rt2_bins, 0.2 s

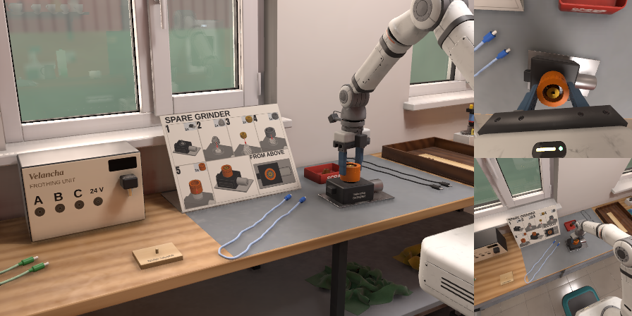R 640 -38 98, 0 0 -100, 14 -99 0, 58. Base. Camera -434 893 525, 86 -44 -27, -46 -89 -2

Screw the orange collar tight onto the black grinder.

0 128 128 128 128 128 127 91 128 128 128
